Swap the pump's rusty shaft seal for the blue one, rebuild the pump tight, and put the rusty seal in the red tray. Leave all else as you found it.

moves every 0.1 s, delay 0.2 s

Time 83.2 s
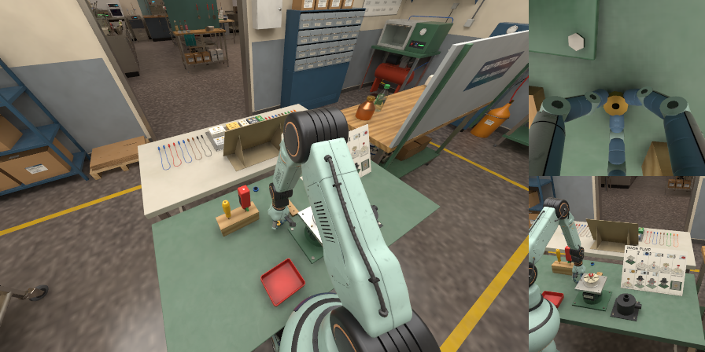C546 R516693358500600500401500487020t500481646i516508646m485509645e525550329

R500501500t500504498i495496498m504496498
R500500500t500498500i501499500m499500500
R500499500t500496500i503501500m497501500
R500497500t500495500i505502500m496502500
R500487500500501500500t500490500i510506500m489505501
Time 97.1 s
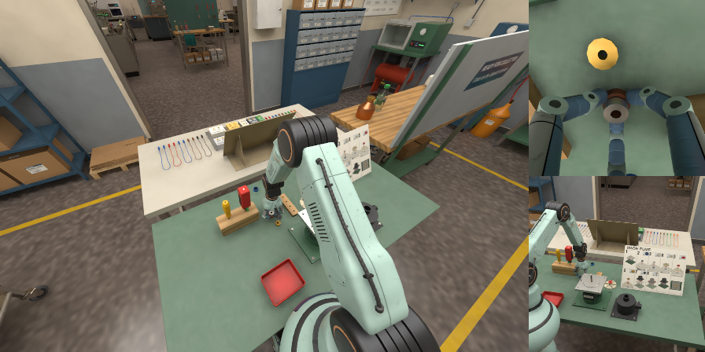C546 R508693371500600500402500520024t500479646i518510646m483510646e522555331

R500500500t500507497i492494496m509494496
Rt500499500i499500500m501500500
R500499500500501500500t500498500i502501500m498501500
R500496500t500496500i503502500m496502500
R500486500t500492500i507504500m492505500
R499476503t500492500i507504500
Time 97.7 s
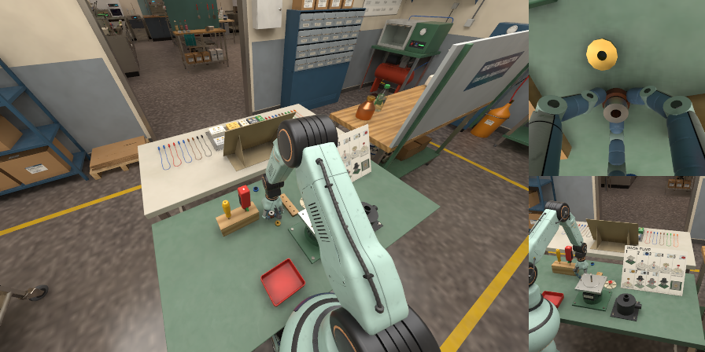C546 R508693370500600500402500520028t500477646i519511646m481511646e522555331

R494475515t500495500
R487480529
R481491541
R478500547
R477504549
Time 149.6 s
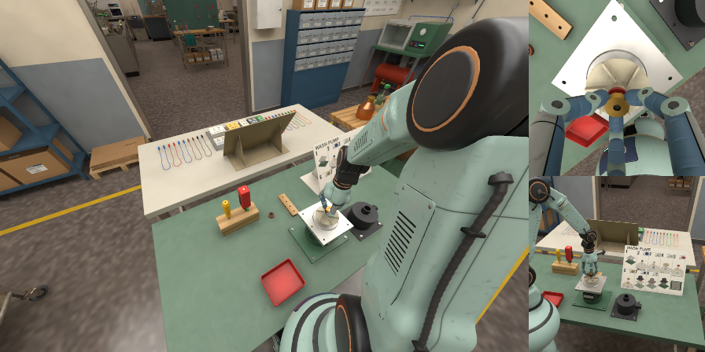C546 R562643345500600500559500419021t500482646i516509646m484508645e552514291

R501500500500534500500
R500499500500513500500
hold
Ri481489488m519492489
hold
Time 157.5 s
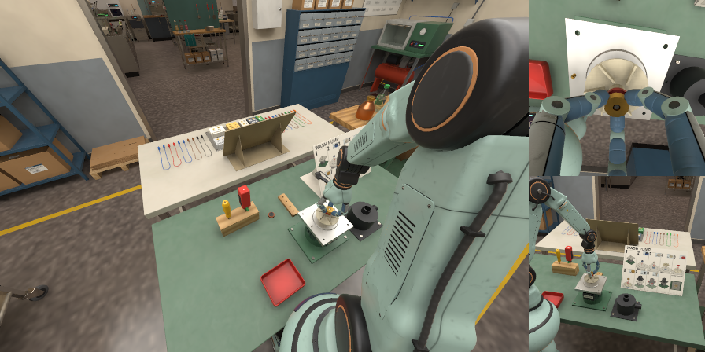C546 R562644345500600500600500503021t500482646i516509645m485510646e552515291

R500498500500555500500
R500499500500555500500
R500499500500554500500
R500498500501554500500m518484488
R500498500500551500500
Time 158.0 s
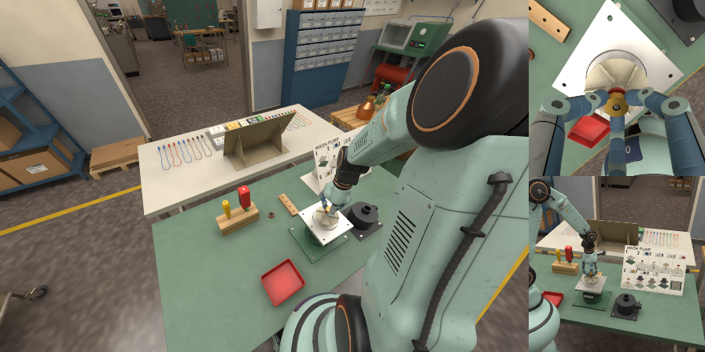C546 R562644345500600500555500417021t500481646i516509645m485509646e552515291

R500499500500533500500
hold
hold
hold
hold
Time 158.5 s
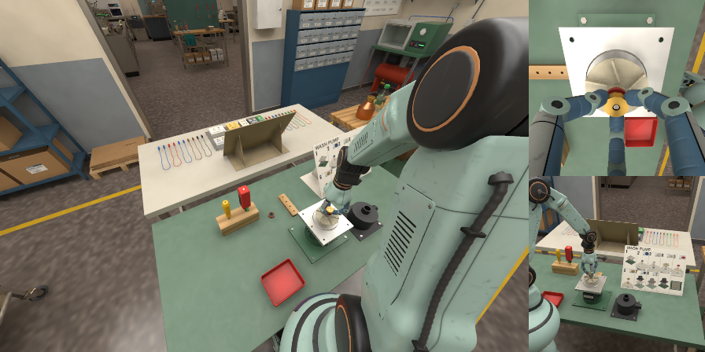C546 R562644345500600500499500400021t500481646i516509645m484509646e552514291

R500498501
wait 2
R500497501t500508497i491494496m509492495
R500497501500498500500t500500501i499500500m501500500
R500498501500492500500t500498500i502501500m498501500
R500498500500483500500t500496499i503502499m497502499
R500499500500466500500t500496499i503501499m497501499
R500500500500450500500
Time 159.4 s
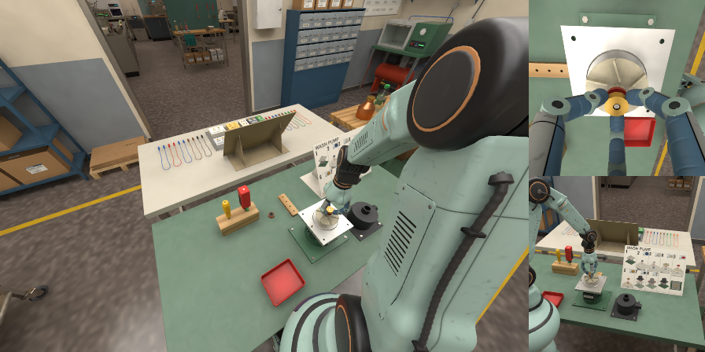C546 R562643345500600500504500400024t500480647i517511646m483510647e552514291

R500501500500443500500i502500500m497502500
R500501500500442500500t500498501i502501501
R500500500500442500500i502501501
R500500500500441500500
R500500499500441500500
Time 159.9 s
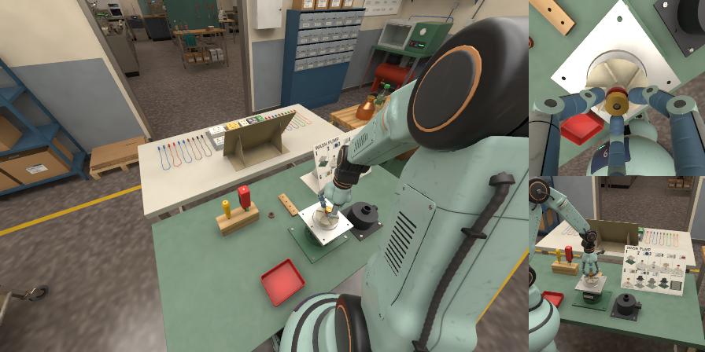C546 R562643346500600500580500440032t500476646i520512646m479512646e552514290

R500500499500441500500
R500500500499441500500i501500500
R500500500499441499500
R500500501500442500500
R500500500500442500500
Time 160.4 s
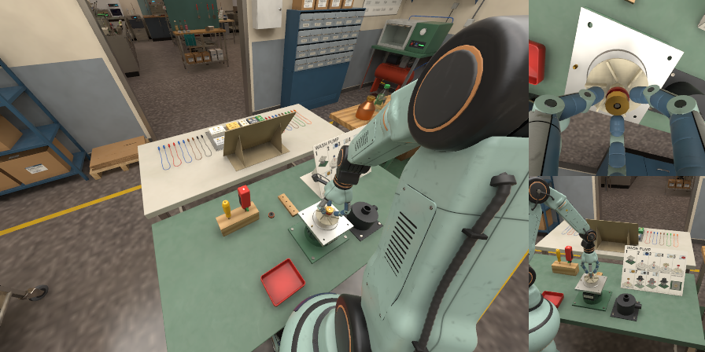C546 R562643345500600500589500545034t500475647i522513646m478513646e552514290

R501500500500441500500
R500500500500441500500
R500500500499441500500
R500500500499442500500
R500500500500441500500
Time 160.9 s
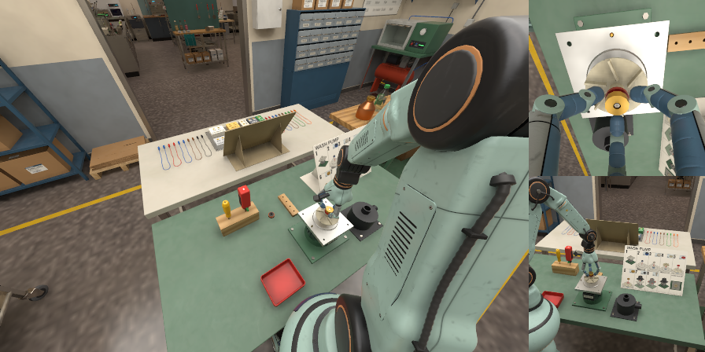C546 R562643345500600500500500600035t500475647i522513646m478513646e552514290

R500500500500441500500
R500500500500441499500
R500500500500441499500
R500500500500442500500
R500500500499441500500
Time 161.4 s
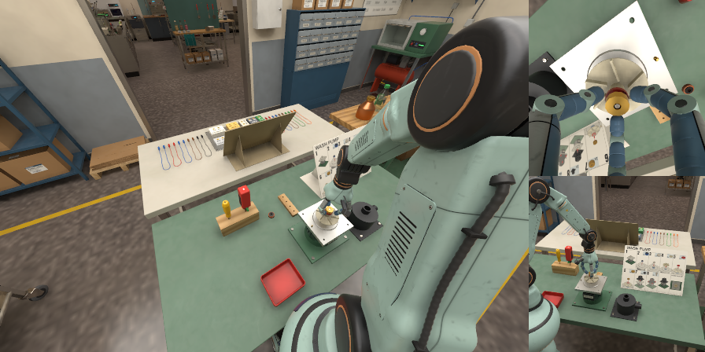C546 R562643345500600500411500545035t500475647i522513646m478513646e552514290

R500500500499441500500
R500500500500442500500
R500500500500441500500
R500500500500445500500
R500500500500466500500
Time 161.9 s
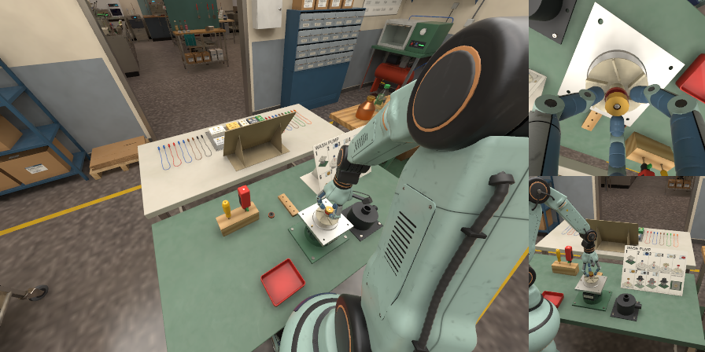C546 R562643345500600500420500441035t500475647i522513646m478513646e552514290

R500500500500488500500
hold
hold
hold
hold
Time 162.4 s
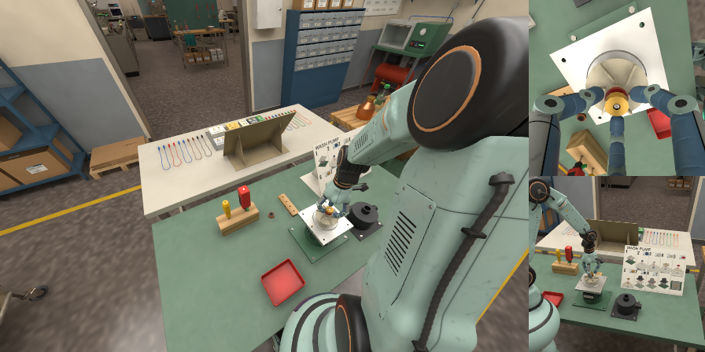C546 R562643345500600500461500408035t500475647i522513646m478513646e552514290

hold
R500501500
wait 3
Rt500505500i492496500m507495500
R500500500500501500500
R500500500500503500500t500505500i496498500m503498500
R500500500500504500500t500505500i497498500
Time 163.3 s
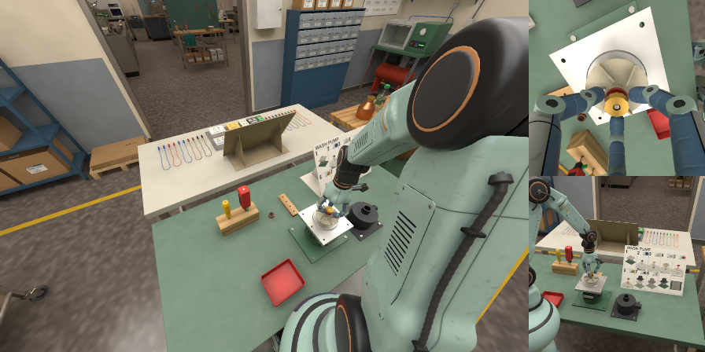C546 R562643345500600500460500408029t500477647i519511647m481511646e552514291

R500500500500509500500t500511495i486492493m514492493
R500500500500518500500t500520490i475486484m525485484
R500500500500534500500t500521488i472485481m527484482
R500499500500548500500
R500499500500554500500t500521488i471487480m527483481
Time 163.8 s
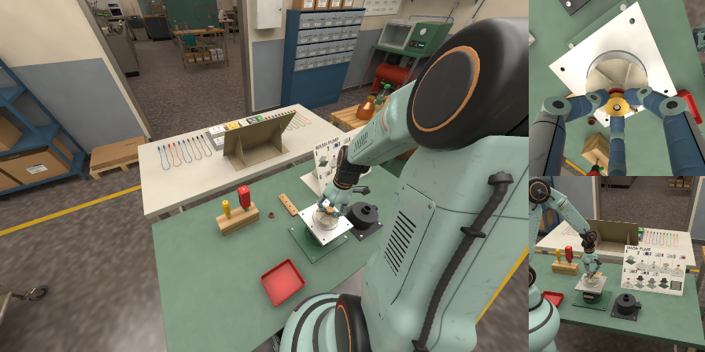C546 R562644345500600500441500420020t500482646i516508646m484510646e552514291

R500499500501556500500t500523486i468486477m530481477
R499499500501555500500t500526484i465484473m533479473
R499499500500555500500t500527483i463483471m534478471
R500499500500556500500i463484471
R500499501500554500500
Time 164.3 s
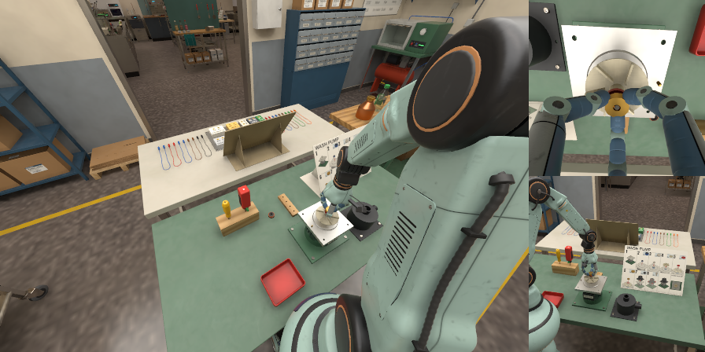C546 R562644345500600500400500508019t500483646i516507646m485510646e552514291

R500499501500545500500
R500499501500536500500
R500499501500531500500
R500499501500530500500i463485471
R500499501500530500500
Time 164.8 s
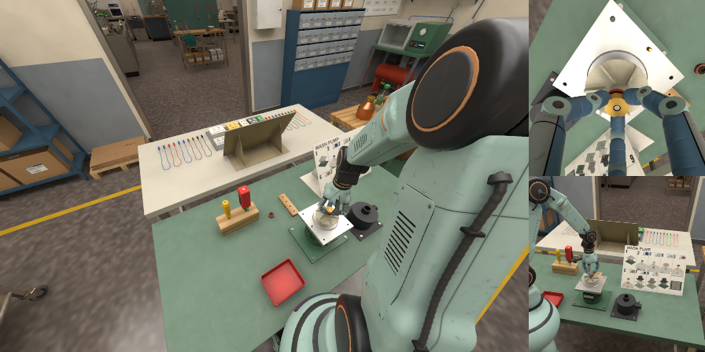C546 R562644345500600500439500580019t500483645i516507646m485510646e552515291

R500498501501530500500
R501498500501530500500i462486471m533477471
R501499500500531500500
R501499501500530500500
R501498501500530500500
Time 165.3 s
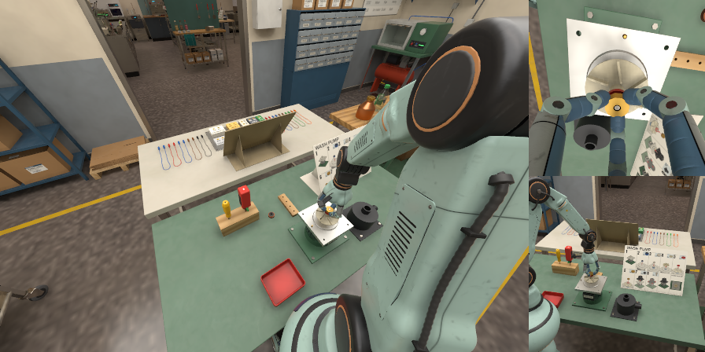C546 R562644345500600500492500600019t500483645i516507646m485510646e552514291

R501498500500530500500
R501499500500530500500i462487470
R501499500500530500500
R501498500500530500500
R501498500501530500500
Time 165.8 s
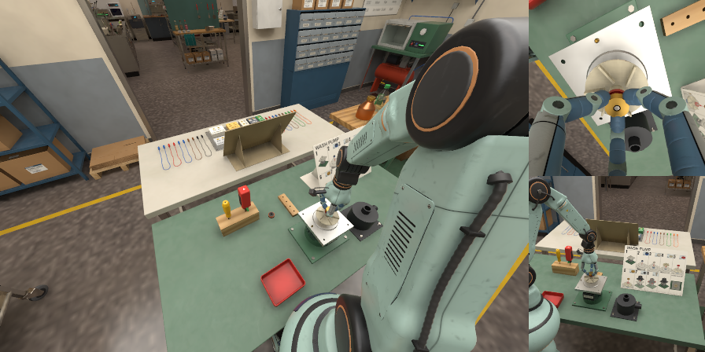C546 R562644345500600500546500589019t500483645i516507646m485510646e552515291

R501498500501529500500
R501498500500522500500i461488471m533476471
R501499500500515500500
R501498500500511500500t500525484i460491470m532473470
R500500500500500500500
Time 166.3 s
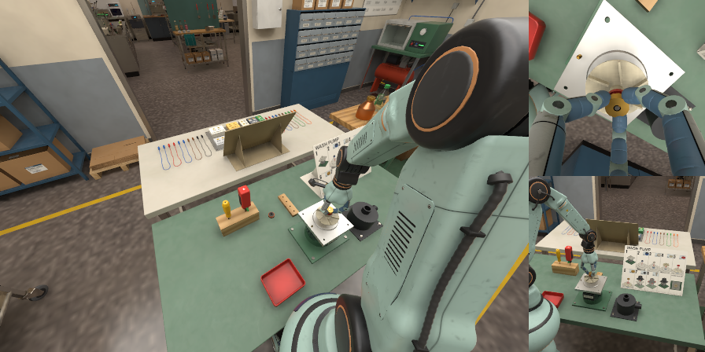C546 R562644345500600500582500557019t500483645i516505646m486512646e552515291

Ri459493470m531471469
Ri460493471m530471471
hold
Ri460494471m530471471
Rt501523486i460493472m530472472
Rt500512494i478495489m517487490
R501499500500500500500t500499500i500499500m501500500
Rt500498500i502501500m498501500
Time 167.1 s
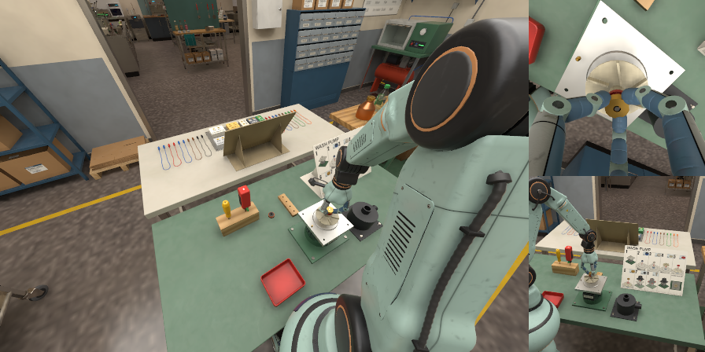C546 R562644346500600500583500556019t500484645i516506645m486512646e552515291

R500499500t500496500i503503500m496502500
R500491500500498500500t500488500i510509500m489504500
R500480500500495500500t500473500i522518499m477509500
R512481503500484500500t500466501i529520500m471514500
R530490509500468500500t500464501i532520500m467517500
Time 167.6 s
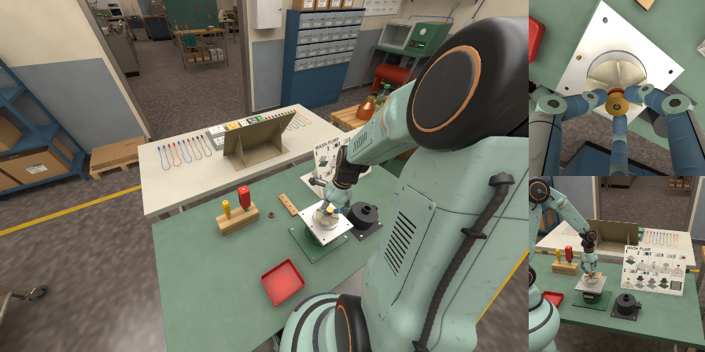C546 R562642345500600500582500557030t500477645i521508646m481515646e551514289

R543498515499459500500t500470501i530518500m469517500
R549501518499455500500t500480500
R551503518500454500500t500489499
R551503517500454499500i503502500
R546503515500454499500
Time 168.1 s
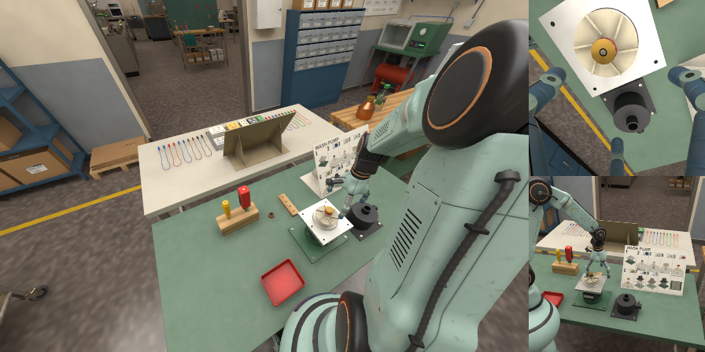C546 R578637351499600500536501593130t500428647i564536647m437537647e557515292

R538504512500454499500m499500500
R532506511500453499500
R528508510500452499500
R528516510500453499500
R532527511500454499500
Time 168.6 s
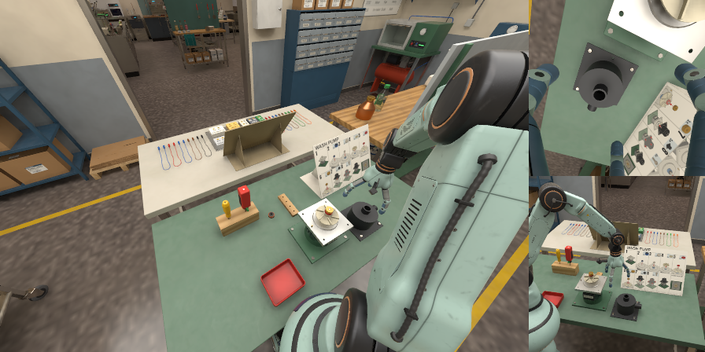C546 R601639359499600500452500588138t500423646i567539647m433539647e568522301

R528538509500458500500
R519546506500460500500
R509542504501467499500
R503530501501477499500
R500518500501487500500
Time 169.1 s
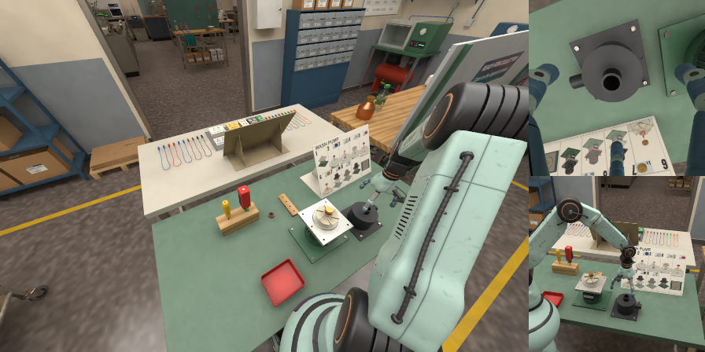C546 R615655364499600499403499524138t500423646i567539647m433539647e580534312

R499507499500495500500
R500501500
hold
hold
R500505500
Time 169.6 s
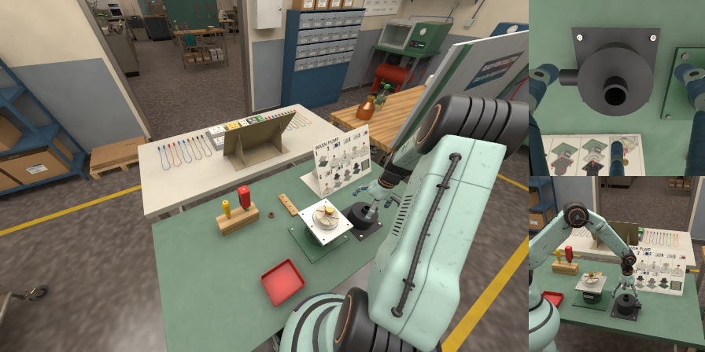C546 R616664365500600500400500501138t500423646i567538647m433539647e582539316

R500512500
R499518500
R500520500
R500520500
R500520500
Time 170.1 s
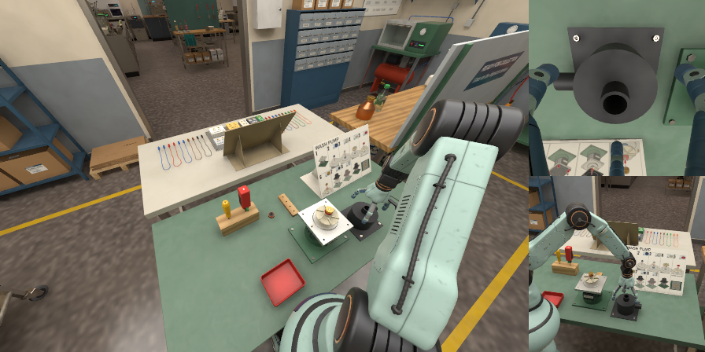C546 R616670365500600499400500501138t500423646i567538647m433539647e583541318

R500519500
R500516500
R500511500
hold
R500501500
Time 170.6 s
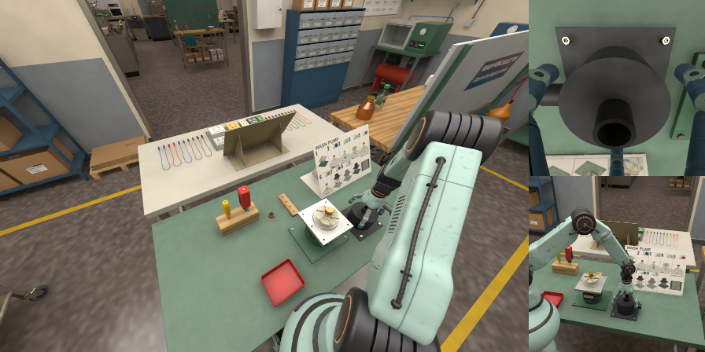C546 R616680365500600499400500501138t500423646i567538647m433539647e586548322

hold
Rt500501501i499500500m501500500
Rt500513501i490494500m510494500
Rt500512500
Rt500510500i491495500m509494500
Rt500505499i491495499m509495499
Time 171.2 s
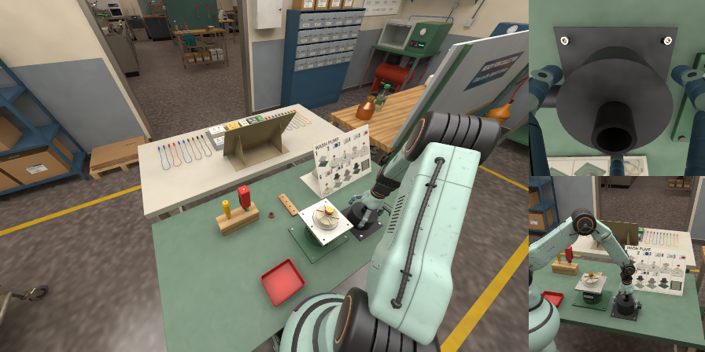C546 R616680365500600500400500501124t500430647i561535647m439535647e586548322

Rt500496500i497498500m504498500
Rt500491500i496498500m500501500
Rt500503501i491495501m509495501
Rt500519501i476486499m525486499
Rt500532499i462479493m539477493
Rt500531498i460478491m541477491
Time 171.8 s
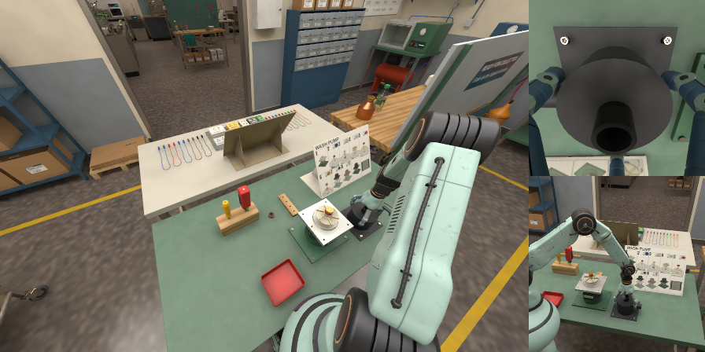C546 R616680365500600499400500501113t500430647i553530647m446531647e586548322

hold
hold
hold
Rm540476491
R500495500
